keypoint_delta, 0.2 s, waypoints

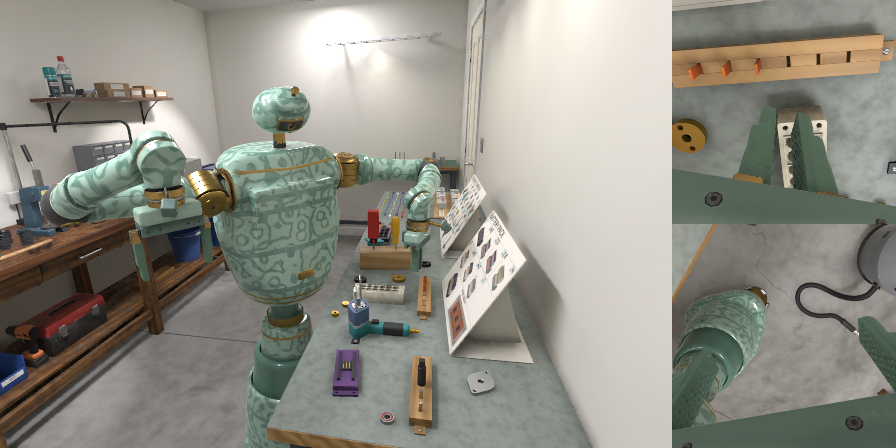R -319 288 708, 0 100 0, -78 0 -63, 110. L 233 499 1138, 0 100 -1, -51 -1 -86, 14. Base. Camera 613, -1 29 96, 100 4 0

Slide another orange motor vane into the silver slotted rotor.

R500500501500500498499498498 L520520520505500498495500502 B500500500
